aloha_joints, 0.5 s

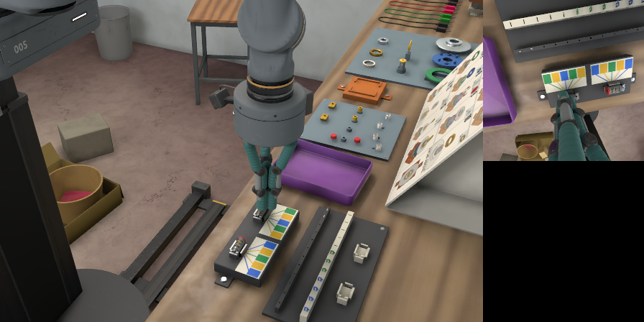R joints 3 -15 52 121 -2 9 -24, 522 56 847, 0 0 -100, 54 -84 0, 2. Torso joints 841. Camera 760 -522 1391, -35 72 -60, 90 43 -1
[0.054, -0.262, 0.903, 2.106, -0.029, 0.156, -0.414, 0.02, 0.841]

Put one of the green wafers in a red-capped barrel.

[0.054, -0.262, 0.903, 2.107, -0.029, 0.155, -0.413, 0.09, 0.841]
